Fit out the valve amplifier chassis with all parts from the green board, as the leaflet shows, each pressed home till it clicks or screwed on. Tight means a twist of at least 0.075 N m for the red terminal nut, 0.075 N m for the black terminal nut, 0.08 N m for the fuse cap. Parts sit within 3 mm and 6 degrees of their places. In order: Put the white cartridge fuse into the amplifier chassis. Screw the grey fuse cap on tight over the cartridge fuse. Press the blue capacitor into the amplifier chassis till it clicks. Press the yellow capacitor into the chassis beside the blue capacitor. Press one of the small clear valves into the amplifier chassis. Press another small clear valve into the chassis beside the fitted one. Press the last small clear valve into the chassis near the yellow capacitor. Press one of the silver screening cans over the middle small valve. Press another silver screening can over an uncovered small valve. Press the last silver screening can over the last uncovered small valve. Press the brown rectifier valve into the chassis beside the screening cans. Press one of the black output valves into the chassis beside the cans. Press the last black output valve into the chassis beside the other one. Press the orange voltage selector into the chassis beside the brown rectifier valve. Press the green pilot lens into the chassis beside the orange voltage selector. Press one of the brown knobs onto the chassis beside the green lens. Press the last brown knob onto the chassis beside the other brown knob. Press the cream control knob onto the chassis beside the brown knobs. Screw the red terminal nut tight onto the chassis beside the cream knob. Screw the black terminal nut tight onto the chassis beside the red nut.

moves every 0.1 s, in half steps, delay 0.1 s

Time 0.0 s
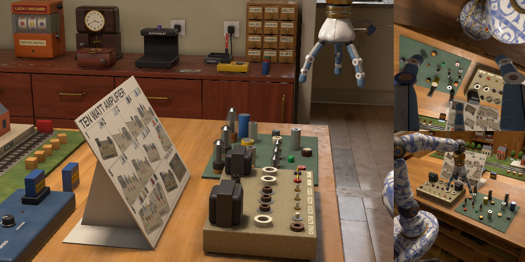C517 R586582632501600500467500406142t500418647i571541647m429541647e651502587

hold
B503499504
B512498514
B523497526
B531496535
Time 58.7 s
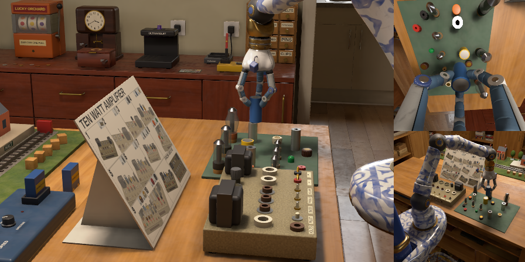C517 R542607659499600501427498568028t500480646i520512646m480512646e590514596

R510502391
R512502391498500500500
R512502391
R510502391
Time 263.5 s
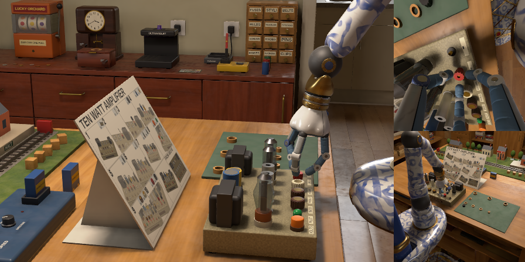C517 R559627585483599499567511427030t500477646i519512646m480511646e622502587

R498508500515422501500
R498512500508450500500t500502500i499499500m502499500
R498514500506466501500t500504500i497498500m504498500
R498510500504474501500
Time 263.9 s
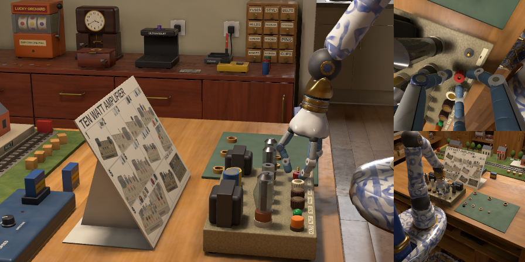C517 R559628585483599499594516469031t500476646i520512646m480512647e620503586

R498506500502484501500t500504500i497498500m504497500
Rt500504500i497498500m504497500
Rt500504500i497498500m504497500
Rt500504500i496498500m505498500
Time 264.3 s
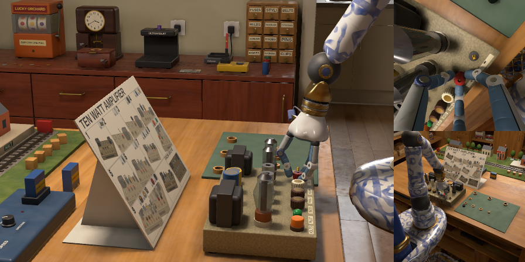C517 R558630585483598499597517482020t500482646i517510646m485508647e619503585

R500500500500508500500t500502500i501500500m505498500
R500500500492546500500t500502499i496498498m504498498
R500500500484586500500t500507496i490494494m510494493
R500500502481604498500t500512494i484491491m515490490
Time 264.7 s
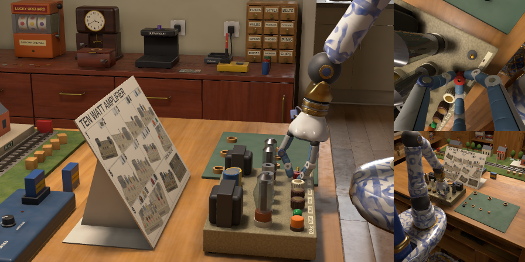C517 R558630585482598499590516459017t500484647i516509646m487508647e619503584

R500500502481606498500t500512494i484492492
R500498500481608498500i486492493
R502498500479610499500
R502498500479606499500
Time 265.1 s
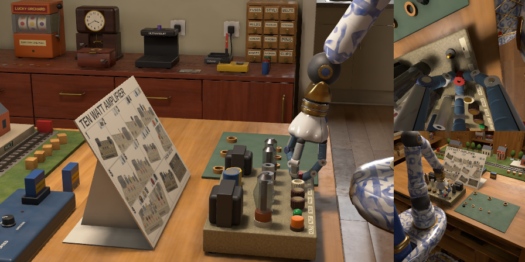C517 R558630585483598500532505405015t500484646i514508645m488507646e618503583

R502498500479608499500m515490490
R502500500481608498500
R501500498481608498500
R501498498479608499500
